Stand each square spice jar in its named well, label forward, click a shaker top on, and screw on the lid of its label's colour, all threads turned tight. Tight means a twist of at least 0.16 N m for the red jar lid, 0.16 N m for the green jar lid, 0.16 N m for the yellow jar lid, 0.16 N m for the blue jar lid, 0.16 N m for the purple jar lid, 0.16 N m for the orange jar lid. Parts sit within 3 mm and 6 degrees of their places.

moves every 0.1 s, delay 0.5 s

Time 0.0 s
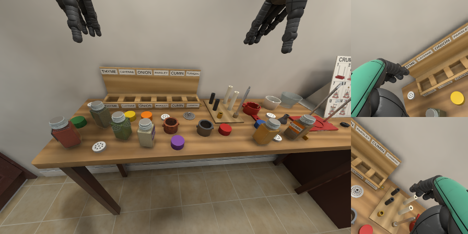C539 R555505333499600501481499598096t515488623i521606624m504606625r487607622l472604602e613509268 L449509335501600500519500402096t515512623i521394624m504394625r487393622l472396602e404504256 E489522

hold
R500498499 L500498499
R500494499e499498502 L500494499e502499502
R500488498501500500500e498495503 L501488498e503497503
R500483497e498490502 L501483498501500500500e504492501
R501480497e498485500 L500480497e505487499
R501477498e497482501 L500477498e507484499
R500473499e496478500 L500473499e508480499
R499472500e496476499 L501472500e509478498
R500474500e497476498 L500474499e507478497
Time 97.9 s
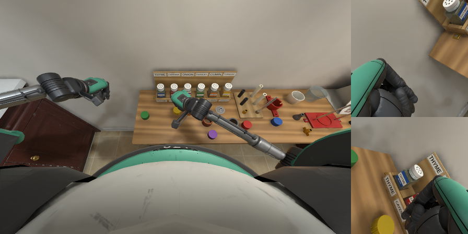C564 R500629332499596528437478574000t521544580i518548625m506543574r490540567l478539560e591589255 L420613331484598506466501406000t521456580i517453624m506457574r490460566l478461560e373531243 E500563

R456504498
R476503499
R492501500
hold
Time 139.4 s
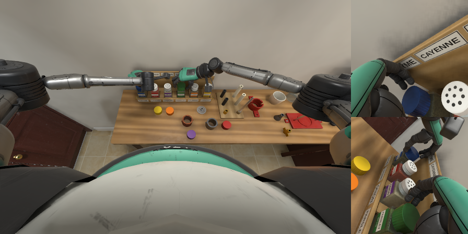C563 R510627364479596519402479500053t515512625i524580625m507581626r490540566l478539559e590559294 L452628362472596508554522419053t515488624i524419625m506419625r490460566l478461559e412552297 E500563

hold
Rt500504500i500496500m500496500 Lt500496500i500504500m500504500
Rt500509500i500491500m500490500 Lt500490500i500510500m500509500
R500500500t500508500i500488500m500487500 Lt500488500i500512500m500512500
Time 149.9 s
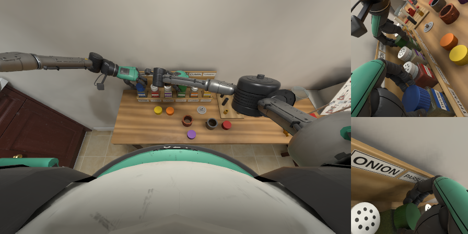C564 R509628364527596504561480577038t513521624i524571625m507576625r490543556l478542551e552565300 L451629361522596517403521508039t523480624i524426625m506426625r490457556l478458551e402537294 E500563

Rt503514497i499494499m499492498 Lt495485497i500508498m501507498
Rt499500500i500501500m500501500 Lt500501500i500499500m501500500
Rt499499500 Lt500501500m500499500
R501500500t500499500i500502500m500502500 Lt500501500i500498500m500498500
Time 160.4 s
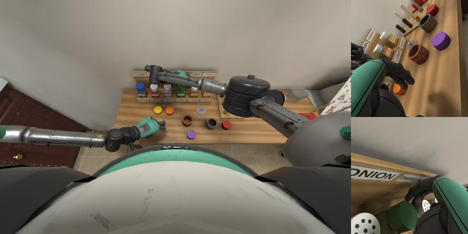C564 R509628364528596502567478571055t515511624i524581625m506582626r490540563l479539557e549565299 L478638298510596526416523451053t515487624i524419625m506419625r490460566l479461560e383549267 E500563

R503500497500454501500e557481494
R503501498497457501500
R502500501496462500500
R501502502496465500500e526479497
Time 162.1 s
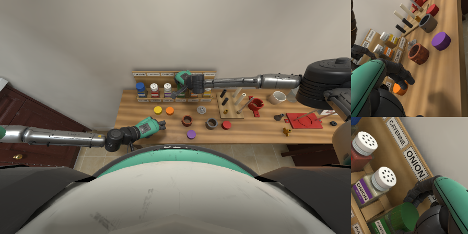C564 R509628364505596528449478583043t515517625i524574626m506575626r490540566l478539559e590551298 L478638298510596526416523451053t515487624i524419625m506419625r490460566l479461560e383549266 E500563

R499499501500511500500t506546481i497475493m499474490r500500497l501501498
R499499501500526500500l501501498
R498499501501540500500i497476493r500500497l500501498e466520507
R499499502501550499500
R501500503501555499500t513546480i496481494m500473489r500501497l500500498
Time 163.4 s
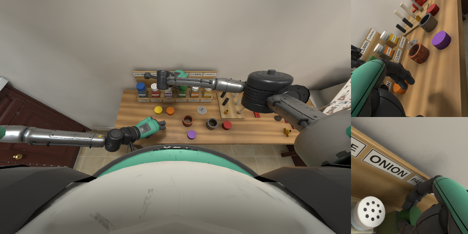C564 R508627365526596508553479582000t523549615i522558621m508568624r490541557l479541552e553563300 L479638297511596526416523451053t515487624i524419625m506419625r490460566l479461560e384549266 E500563

R503499492t494487505i501500500m499495498r500500501l500500501
R502495495499499500500t493474508i501510501m499505500r501498503l500499501
R502491494500495500500t492463508i501519501m499514500r500498506l501497506
R502488492500491499500t491462507i501520501m499516500r500499505l501498504
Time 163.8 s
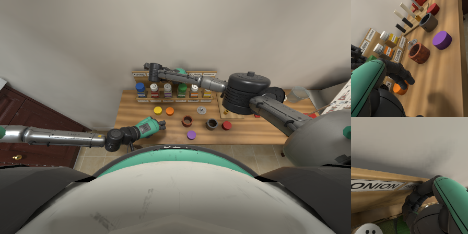C564 R509627366528596503567478571000t523553615i522559623m507564624r490542556l478542551e547563299 L478638297511596526416522451053t515487624i524419625m506419625r490460566l479461560e383549265 E500563

R504490491501485498500t487465504i501518501m500513501l500499503
R503494494501479499500t488477500i500508500m500505500r500500502l500500502e534495504
R501496496501474500500t495491499i500501500r500500502
R500498497500472500500t500503500r500500502
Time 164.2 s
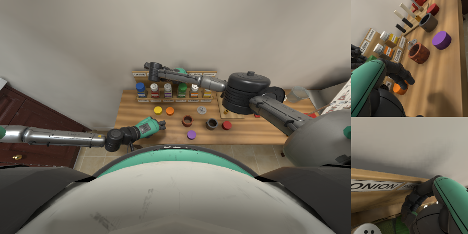C564 R509626366528596503567478571000t524549617i523562624m507566625r490542557l478542552e548563299 L478638297511596526416523451053t515487624i524419625m506419625r490460566l479461560e383549265 E500563

R500499497499473500500t503508501i500498500r500500502l501500502
R500499498498477500500r500500502
R500499500498482501500r500500502
R501500500498487501500l500500501e516492499
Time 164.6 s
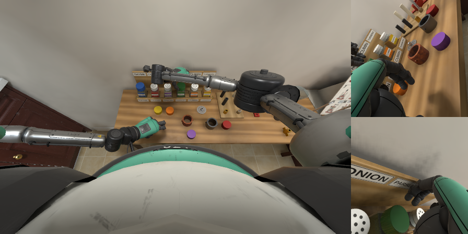C563 R509622364528595511548476584064t513504624i524584625m506582625r490540563l478539556e561561302 L478638298511596526416523451053t515487624i524419625m506419625r490460566l479461560e382549267 E500563

R501500500499492501500
hold
R500500500500499500500
hold
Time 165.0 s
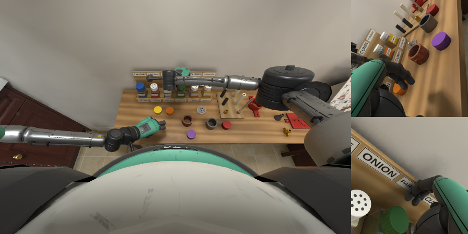C564 R509621364523596519516477596056t515511625i524582625m506582625r490540565l479539559e573559301 L478638298511596526416523451053t515487624i524419625m506419625r490460566l479461560e382549266 E500563

hold
R500502501
R500506502
R500511502
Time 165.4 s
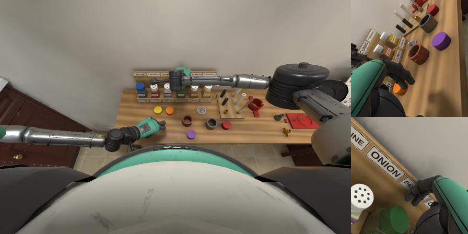C564 R509622364520596520506478597056t515511625i524582625m506582625r490540566l479539559e576557301 L478638298510596526416523451053t515487624i524419625m506419625r490460566l479461560e382549267 E500563

R501513502
R501513502m500503501
R501512502
R501511503
Rm501502500
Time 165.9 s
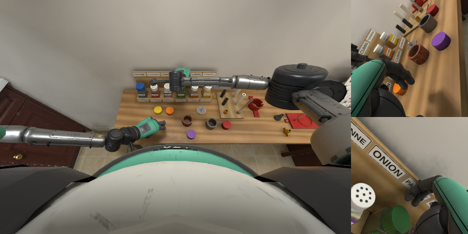C563 R509624364520596520506478597055t515511625i524582625m506580625r490540566l479539559e575558301 L478638298510596526416523451053t515487624i524419625m506419625r490460566l479461560e383549267 E500563

hold
Rm501503499 L500500501
Ri500499500m501499499
Rt500506500i500493500m500493500
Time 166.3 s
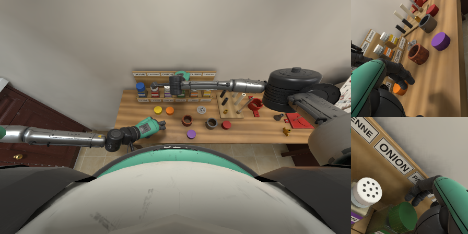C563 R509628364520596521506477597055t515511625i524582625m506581626r490540566l479539559e574560300 L478638298510596526416523451053t515487624i524419625m506419625r490460566l479461560e383549267 E500563

Rt500511500i500488500m500488500
Rt500511500i500488500m500488500
Rt500502499i500497500m500498499
Rt502522495i499494498m500492496r500500498l500500499
Rt504539488i498486496m499484493r500500497l501500497
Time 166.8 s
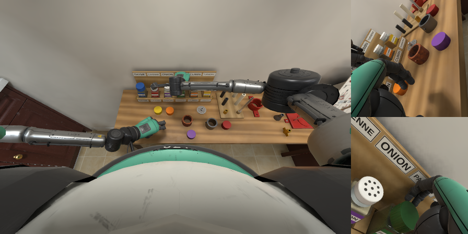C563 R509628365520596521506477597052t515512625i524580625m506578625r490540566l479539559e574560300 L478638298510596526416523451053t515487624i524419625m506419625r490460566l479461560e383549267 E500563

Rt505547482i497480494m499478491
R500499501500501500500i497479494r500500497l501501497
R500499501500511500500t504542484i497478494m500477491r500500497l501500498
R500499502500525500500t505545481i497476493m500475490l500500498
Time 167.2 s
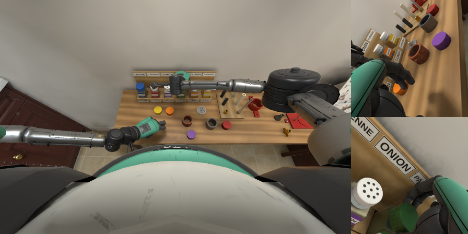C564 R509628365520596520506478597042t515516625i524573626m506573625r490540566l478539559e574560300 L478638298510596526416523451053t515487624i524419625m506419625r490460566l479461560e383549267 E500563

R500499503501534499500t506546481r500500497l500500498e457508503
R501499503501537499500l500500498
R501499501501528499500t513547480i497479493r500501497l500501498
R503498499t518548480i497481494m499474490l500501498
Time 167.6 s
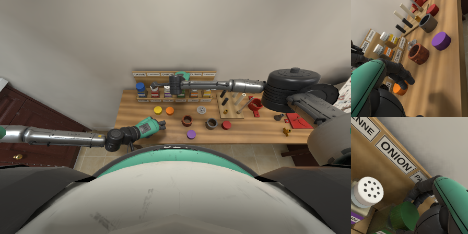C564 R509628365521596518511479597039t514519624i524573625m505573625r490540562l479540556e572561300 L478638298510596526416523451053t515487624i524419625m506419625r490460566l479461560e382549267 E500563

Rt522547480r500501498
R503498498500502500500t523547480l500501499
Rt524546481i495482494r500501499l500501499
Rt521542485i496483495m499477491
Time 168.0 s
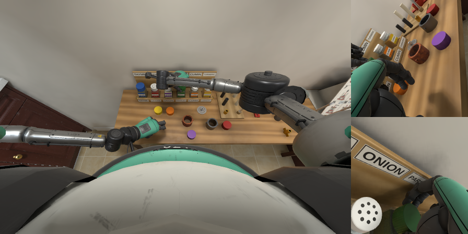C564 R509628365527596508551479583037t502519623i525569625m506573625r490540559l479540553e557564300 L479638298511596526416523451053t515487624i524419625m506419625r490460566l479461560e383549266 E500563

Rt510520497i497492498m499489497
Rt499500500i500499500m499500500r500499500l500499501
Rt499499500i500501500m499501500
Rt500499499i500502500m500502500
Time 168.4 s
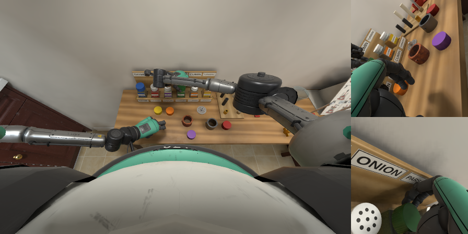C564 R509628365527596508553478582037t504519623i526569625m506573626r490541557l478541551e555564300 L478638298510596526416523451053t515487624i524419625m506419625r490460566l479461560e383549266 E500563

Rt500499499i500502500m500502500
Rt500497499i500503500m500504500
R500500500t506493500i499510500m500508499r500499502l501499503
Rt508495501i498511500r500501505
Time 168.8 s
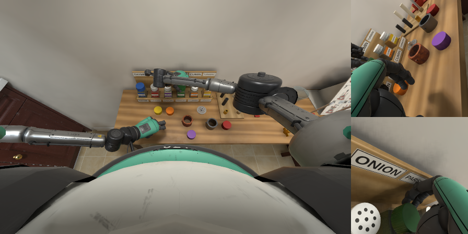C564 R509628365528596507553478582041t503516624i526570625m506574626r490541557l478541552e555564300 L478638298510596526416523451053t515487624i524419625m506419625r490460566l479461560e383549266 E500563

Rt509498502i498507501m500503500r500499505
Rt506501501i499500500m500499500l500500502
R500492499t504502501i499498500r499500502 L495500503500498500500
R499482498500499500500r500500502l500500502 L489500508500496500500
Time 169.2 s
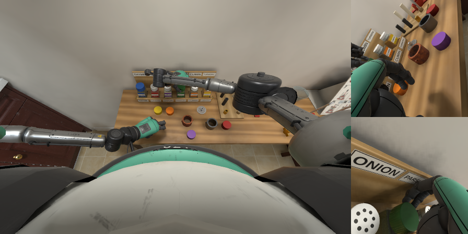C564 R509628365528596507554478581046t503514623i526574625m506577626r490541557l478541552e555564300 L478638298510596526416523451053t515487624i524419625m506419625r490460566l479461560e383549267 E500563

R494480490500492500500r500500502 L480500513500489500500
R488488478500482500500r500500502l500500502 L474499518500482500500
R485499469500470500500r500500502e533496500 L470499521500477500500
R483507464500462501500l500500502e538495498 L469499521501476500500
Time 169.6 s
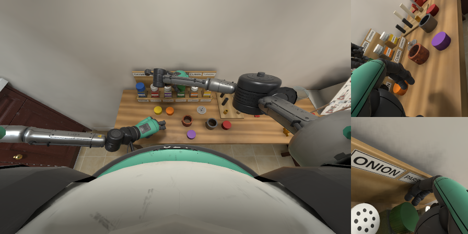C564 R509628365528596507554478581055t513511624i524581625m506582625r491540562l479540556e555564300 L478638298510596526416523451053t515487624i524419625m506419625r490460566l479461560e383549267 E500563

R483515464500457501500e540494495 L474499518501481500500
R484519466500455501500e538494493 L480499514500487500500
R486524469499455501500e535493492 L489500509500493500500
R487528471499455502500e530494492 L495500504
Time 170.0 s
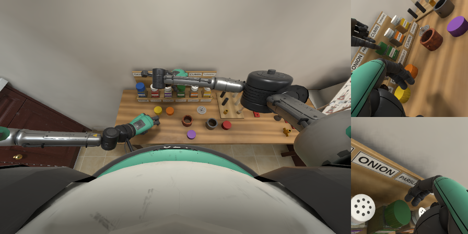C564 R506622359526596512540478589054t515512625i524581625m506581625r490540565l478540558e560562301 L470638304506596527426522436053t515487624i524419625m506419625r490460566l479461560e381548263 E500563

R489531477499461502500e522496493
R493531484500470502500e512500495
R497523492500482501500e505503496
hold
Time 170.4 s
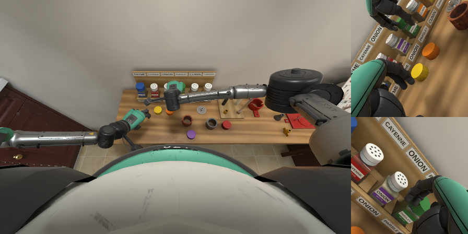C564 R499628346514596525482477596054t515512625i524581625m506581625r490540566l478539559e575560300 L459638311499596528444522420053t515487624i524419625m506419625r490460566l479461560e379547260 E500563

hold
hold
R496506502t500499500i500502500m500501500
R493512503t500497500i500504500m500504500
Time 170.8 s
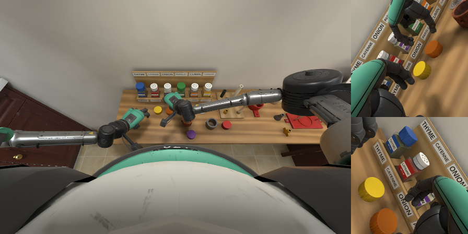C564 R494640338500596529439477576054t515512625i524581625m506581625r490540566l478539559e584559297 L459638311498596528445523420053t515487624i524419625m506419625r490460566l479461560e379547260 E500563

R493517502
R497519501
R500519500
R500517499
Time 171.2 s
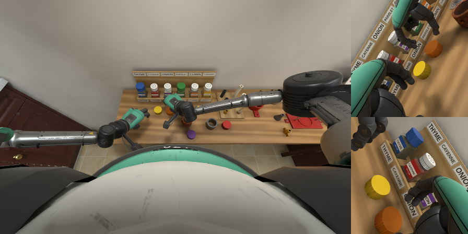C564 R494641338499596528437477574054t515512625i524581625m506581625r490540566l478539559e585559296 L459638311498596528445523420053t515487624i524419625m506419625r490460566l479461560e379547260 E500563

R500510499
Rt501499500e498500501
hold
R501504501t503498500
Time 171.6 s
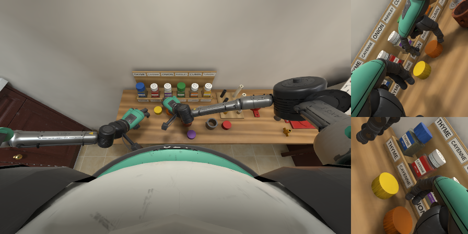C564 R492649338499596528437478574060t514510625i524585625m506585625r490540566l478539559e581564295 L459638311498596528445523420053t515487624i524419625m506419625r490460566l479461560e379547260 E500563

Rt503503500i500497500m500497500 Lt500503500i500497500m501497500
Rt502509500i500491500m500492500 Lt500504500i500496500m501496500
Rt502512500i500488500m500488500
Rt502512500i500488500m500488500
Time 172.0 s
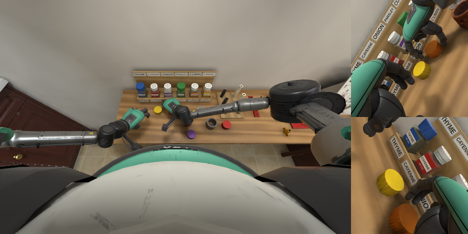C563 R492651339499596528437478574060t513510624i524585625m506585625r490540566l478539559e580565296 L459638312498596528445523420053t515487624i524419625m506419625r490460566l479461560e379547260 E500563

Rt502511500i500490500m500489500
Rt502500500i500501500m500499500
Rt502511499i499497499m500496498r500500499l501500499
Rt503523495i499492497m499491496r500500497l501500497
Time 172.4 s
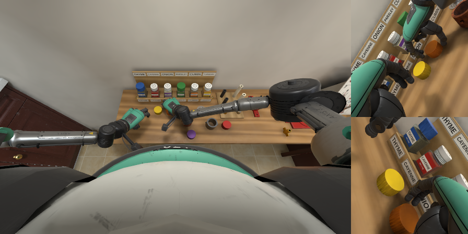C563 R492651338499596528437478575053t513512624i524579625m506580625r490540566l478539559e579565296 L459638311498596528445523420059t515490624i524416625m507416625r490460566l479461560e379547260 E500563

R501500500t504530493i499487497m499487495 L502499500
R504487501r500500497 L512492496500501500500
R509470503500501501500t503529493i498486497m500485496r500500497l500500498 L525485492500502500500
R524457507500503500500l500500498e529472502 L543482487500504500500e513510523
R539455509500505500500r500500497l501501498e538466497 L556483484500506500500e522517534
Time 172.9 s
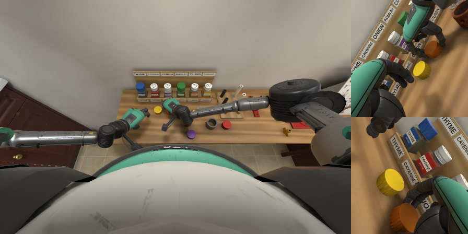C564 R492651338499596528437478574043t513516624i524573625m506574625r490540565l479539559e579565296 L459638311498596528445523420061t515491624i524415625m507415625r490460566l479461560e379547260 E500563

R552460512500506500500r500500497l501501498e544466489 L564486483500508500500e531523540
R559467513500508500500e545470481 L566489485500509500500e538525540
R563474514499509500500r500501498l500500498e543473476 L567491487500510500500e544525540
R564479514499509500500e539476472 L566492490500511500500e549522537
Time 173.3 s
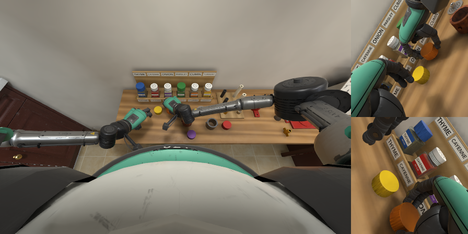C564 R494644339499596528438477575040t514517624i524572625m506573625r490540561l479540555e586559296 L465634309499596528443523421061t515491624i524415625m507415625r490460566l479461560e382549264 E500563

R565483514500510500500e535479470 L567494494500511500500e552519534
R565485515500510499500t502530492r499501499l500501499 L567496497500512500500e555514530
R566488516500511499500 L568497501500512500500e556510526
R566490516500511500500 L567499503500512500500e556506521
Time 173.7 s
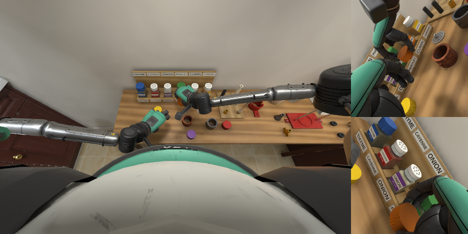C564 R515628344502596528445477580040t514517624i524571625m506573625r491540559l479541553e604547289 L491629303502596528435523428061t515491624i524415625m507415625r490460566l479461560e396558280 E500563

R566492515500510500500r500501499l500501499 L567501507500512500500e555503517
R566493515500510500500 L566503510500512499500e555501513
R567495515500510499500 L565506514500511499500e554499509
R567496516500509499500 L564510516500510499500e554499504
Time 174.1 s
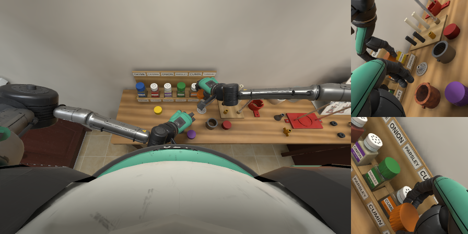C564 R539622349505596528455477586040t514517624i524571625m506573625r490541557l479541552e614540280 L515627301506596528425522438061t515491624i524415625m507415625r490460566l479461560e412564291 E500563

R567498516500508500500 L561516518500509499500e553504495
R565501515500507500500 L556523518500508499500e547517483
R555505512500506500500 L540528514500507500500e534526475
R541507509500504499500 L522529509e520527474
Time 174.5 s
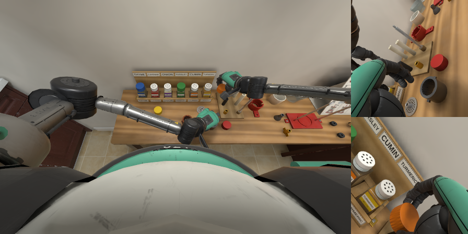C564 R566619355509596527468477592040t514517624i524572625m506573625r490542556l478542551e622535268 L542628303510596526416522451061t515491624i524415625m507415625r490460566l479461560e435566298 E500563

R522505504 L507520505500502499500e508518483
R507501502 L500509502
hold
hold
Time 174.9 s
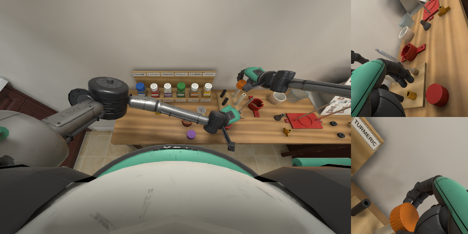C564 R593618361512596525479477595040t514517624i524572625m506573625r490542556l478542551e625533261 L567634310513596525410522462061t515491624i524415625m507415625r490460566l479461560e457567296 E500563

Rt501529492r500501500
hold
R499500500
hold
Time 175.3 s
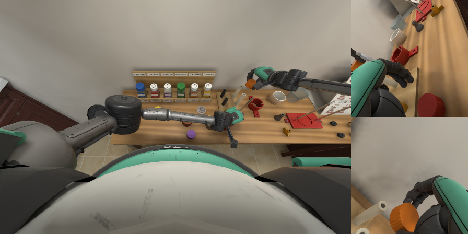C564 R605620364513596525482478596040t514517624i524572625m506573625r490542556l478542551e625533261 L574642312515596524409522466061t515491624i524415625m507415625r490460566l479461560e463575290 E500563

hold
hold
L500500500
hold
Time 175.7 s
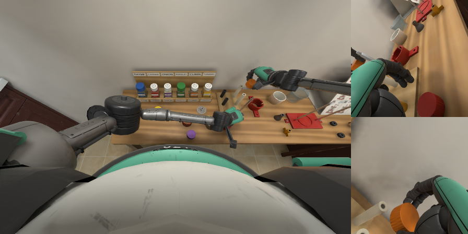C564 R605620364513596525482478596040t513517624i524571625m506573625r490543556l478542551e625533261 L574642312515596524409523466061t515491624i524415625m507415625r490460566l479461560e463575290 E500563

L500506500
L500516500e503511488
L500524499e505518481
L500527499e506519479
L500521499e506513483
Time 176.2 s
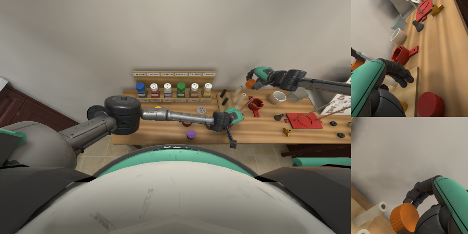C564 R604620364513596525482478596040t512517624i524571625m506573625r490543556l478542551e625533261 L574642312515596524409523466061t515491624i524415625m507415625r490460566l479461560e463575289 E500563

L499511500500500500500e503507491
hold
R500501500t504529493 L499504501
hold
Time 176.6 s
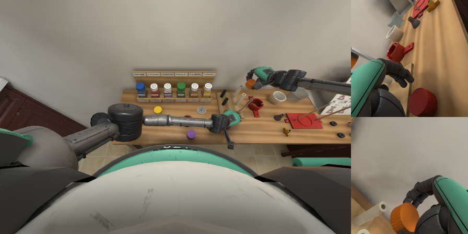C564 R604620364513596525482478596040t512517624i524571625m506573625r490543556l478542551e625533261 L574649312515596524409523466061t515491624i524415625m507415625r490460566l479461560e464578285 E500563

Lt502493501i500506500m500506500
Lt502487501i500511500m500511500
Li500512500m500512500
Lt502488500i500512500m500512500
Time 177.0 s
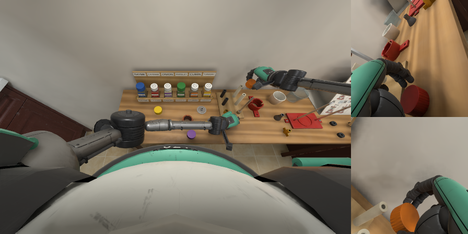C563 R605620364513596525482478596040t512517624i524571625m506573625r490543556l478542551e625533262 L574652312515596524409522466060t513490624i524415625m507415625r490460566l479461560e466582282 E500563

Lt502501500i500501500m500501500
Lt503490498i499504499m499504498r500500499l500500499
Lt503478495i498508497m499508496r500500497l500500497
Lt504470493i498513497m499513496l501500497
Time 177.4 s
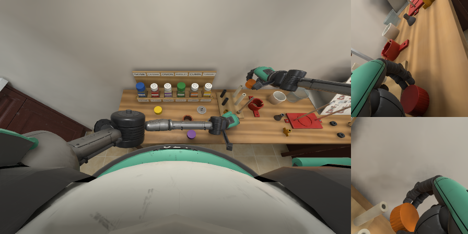C563 R605620364513596525482478596040t513517624i524571625m506573625r490543556l478542551e626533261 L574652312514596524408522466047t513485625i524423625m507423625r490460566l479461560e466581282 E500563

R495499500500499501500 L499494501m500512496r500500497
R486499500500498501500 L498479502t505471493i499515497m500514496r500500497l501499497e489502502
R474498501500493500500 L492462505t504472493e479498509
R463497500500485500500 L481450509r500500497
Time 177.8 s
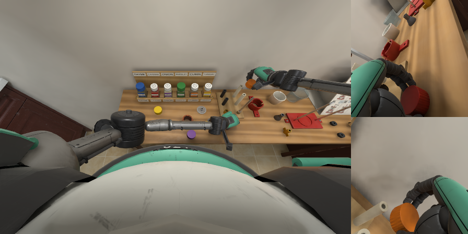C564 R605620364513596525482478596040t513517624i524571625m506573625r490543556l478542551e625533261 L574652312514596524409522466042t513483624i524427625m506426625r490460565l479461559e466582282 E500563

R455496500500478500500 L468447516t503471492i498515497r500500497l500500498
R452497500500472500500 L458454521
R452497501500469501500 L450464524r500499497l500500498
R455496502500467501500 L445472527e447477517
